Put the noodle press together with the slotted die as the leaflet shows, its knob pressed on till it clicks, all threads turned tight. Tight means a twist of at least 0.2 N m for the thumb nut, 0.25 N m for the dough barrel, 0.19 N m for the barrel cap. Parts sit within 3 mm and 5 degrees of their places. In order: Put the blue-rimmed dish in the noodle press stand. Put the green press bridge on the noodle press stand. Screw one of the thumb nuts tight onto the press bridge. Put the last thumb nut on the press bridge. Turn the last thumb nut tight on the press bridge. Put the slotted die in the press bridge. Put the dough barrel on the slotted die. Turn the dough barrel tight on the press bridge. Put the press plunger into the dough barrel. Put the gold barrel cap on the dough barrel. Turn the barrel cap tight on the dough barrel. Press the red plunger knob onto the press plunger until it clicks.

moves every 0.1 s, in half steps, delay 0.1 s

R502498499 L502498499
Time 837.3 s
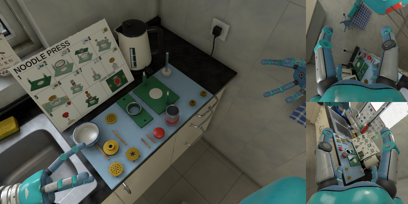C557 R588616345401508485485502599126t500427623i572500623m500572623r428500623e672625288 L463619276594513532528524407126t500573623i573500623m500427623r427500623e434654205

R500492500e491528504 L502492499
R499478498e474562511 L502478499e498478497
R499464498e461566518 L500460500e496460495
R500452500e458546523 L499450498e496452498
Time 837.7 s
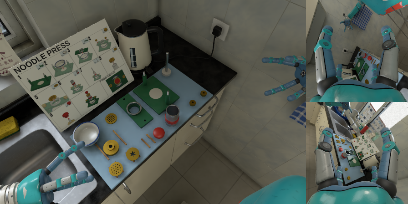C557 R588614345401507485485502599126t500427623i572500623m500572623r428500623e670631289 L463617276594513532528524407126t500573623i573500623m500427623r427500623e433652205

R498448501e459526525 L502448499e497450500
R498452501e464512521 L502452499e499452498
R500464500e466502515 L500462500e501458494
R500480500e470506509 L500480500e503472493
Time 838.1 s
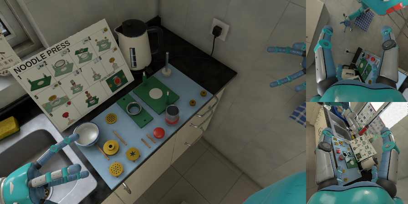C557 R588602345401507485485502599126t500427623i572500623m500572623r428500623e661638294 L463605276594513532528524407126t500573623i573500623m500427623r427500623e433642205

Re480512507
hold
hold
R500494497
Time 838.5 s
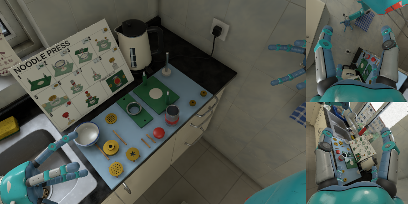C557 R588601345401507485486502599126t500427623i572500623m500572623r428500623e657640296 L463604276594513532528524407126t500573623i573500623m500427623r427500623e433638204

hold
B505500505
B518500516
B532501531
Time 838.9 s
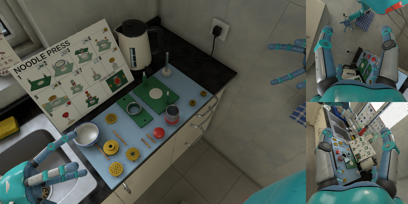C557 R587601346401507485485502599126t500427623i572500623m500572623r428500623e656639297 L462603276594513532529524407126t500573623i573500623m500427623r427500623e432638204

R489500508 L487502507 B537501537
L494500502 B533500534
B520500520
hold
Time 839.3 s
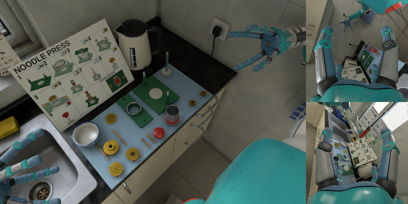C557 R564601360403507476476503597126t500427623i572500623m500572623r428500623e638639317 L446604279590513541537523410126t500573623i573500623m500427623r427500623e424638203

hold
hold
L496500505
hold
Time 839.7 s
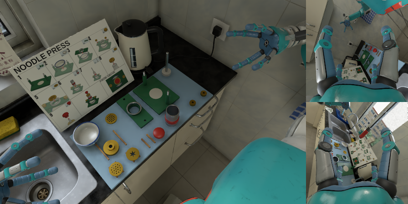C557 R562601361404507475475502597126t500427623i572500623m500572623r428500623e636639319 L445604279590513542538524411126t500573623i573500623m500427623r427500623e423638203

hold
hold
hold
hold
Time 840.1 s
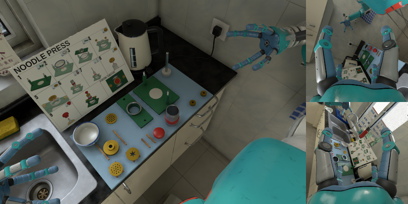C557 R563601361403507475475502597126t500427623i572500623m500572623r428500623e636639319 L446604279590513541538524411126t500573623i573500623m500427623r427500623e423638204

R499498498503500500500 B500500500
R491500491512502503500 L501496492493496497500
R476506483526504506500t500501501i498500501m500499501r502500501 L497498482486494495500
R449516473547506508500t500501500i499500500m500499500r501500500 L489504464477488489500
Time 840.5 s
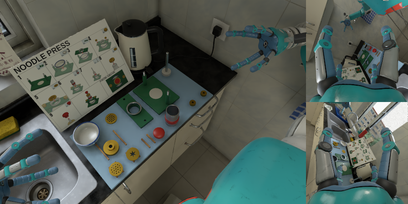C557 R561601360403507477476495597126t500427623i572500623m500572623r428500623e636640318 L446604278589514542539520410126t500573623i573500623m500427623r427500623e423638203

R425528468566508506500 L483506446469482485500
R409538469570508499500t500504501i494500502m500493502r506500502 L481512432464480481500
R399548476566506489500t500500499i501500500m500501500r499500500 L482516427464480477500
R399554489555504480500i501500499m500501499r499500499 L483514431465480476500
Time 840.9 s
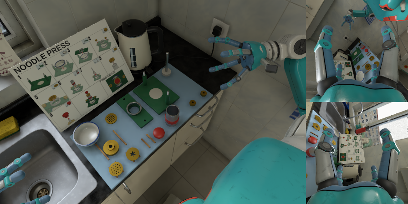C557 R544609354402516487481451585126t500430624i569500624m500569624r431500624e628649317 L442606266585514551552494415126t500573623i573500623m500427623r427500623e422641190

R401558500543506474500t500499499i502500499m500502499r498500499 L483510438469482478500
R405562509531506468500t500504502i494500502m500494502r506500502 L488504457476488483500
R407564515522508462500t500502501i499500500m500499500r501500500 L495500476485494489500
R409564521514510458500t500501500m500500499 L499498491494496495500
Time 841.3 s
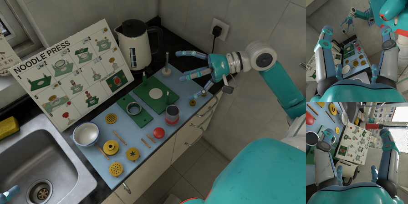C557 R522624354408538497470433568124t500431624i569500624m500569624r431500624e623648326 L439608255581514557559468425126t500573623i573500623m500427623r427500623e424642173

R413564523508512457500t500498499i503500499m500503499r497500499e431466589
R414562525506516457500t500504501i494500502m500495502r506500502e409472583
R414560525502518454500t500500499i500500499m500500499r500500499e392474576
R412558519497520455500t500505501i494500502m500493502r507500502
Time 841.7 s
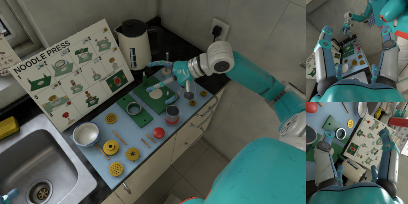C557 R503639360424565509456440567122t500432624i567500625m500568625r433500625e608641345 L438608254580513558559466427126t500573623i573500623m500427623r427500623e424642171

R409556511497522458500t500498499i502500498m500502498r498500498
R405552502497524458500m500502499
R400550491496524461500t500498499
R394546476495522466500
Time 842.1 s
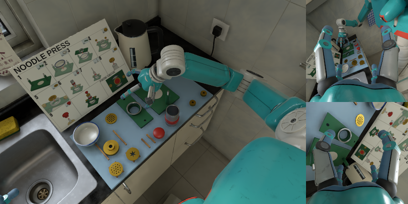C557 R484652363451586517452458577122t500432623i567500624m500567624r433500624e578638355 L438608255580513558559466427126t500573623i573500623m500427623r427500623e424642171

R393542461493520470500
R395538450491518477500
R397536439492514481500
R402536433491508487500
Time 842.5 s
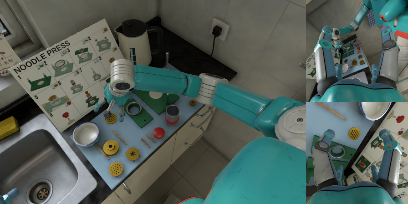C557 R461663354473595517457473586123t500432623i568500623m500568623r432500623e546635350 L438608255580513558559466427126t500573623i573500623m500427623r427500623e424642171

R404534429491506491500
R413530430491504494500
R423526435490502497500
R448518451492500499500
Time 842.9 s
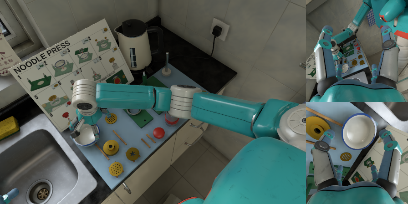C557 R440671340480597510459482589123t500432623i568500623m500568623r432500623e523630335 L438608255580513558559466427126t500573623i573500623m500427623r427500623e424642171

R468510469
R487502485498500501500
hold
hold
